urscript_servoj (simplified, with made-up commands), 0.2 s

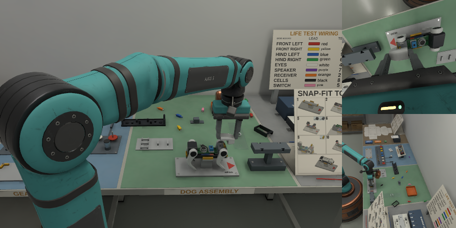R joints 26 -7 109 0 78 -42, 531 -227 141, 0 0 -100, -28 96 0, 49. Camera -208 -238 616, 84 24 -48, 27 -96 0
servoj([0.4501, -0.1202, 1.8989, -0.0003, 1.3608, -0.7390])
rq_move(142)

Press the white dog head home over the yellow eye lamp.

servoj([0.4500, -0.1245, 1.9089, -0.0008, 1.3440, -0.7388])
rq_move(165)
